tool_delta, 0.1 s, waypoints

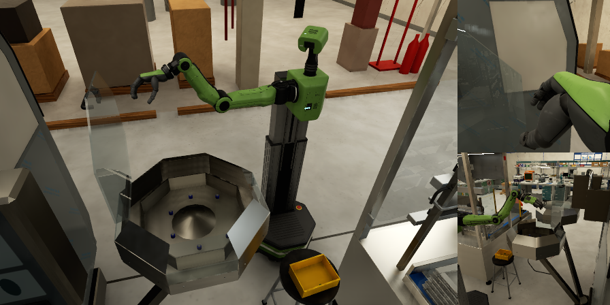R -355 533 1065, -32 74 -59, -95 -26 19, 51, tips 15 14 124, 21 80 125, 4 80 125, -12 80 121. Camera 2072, 0 61 79, 100 0 0

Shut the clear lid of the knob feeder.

R490530502500498500500t500500499i500500500r500500500
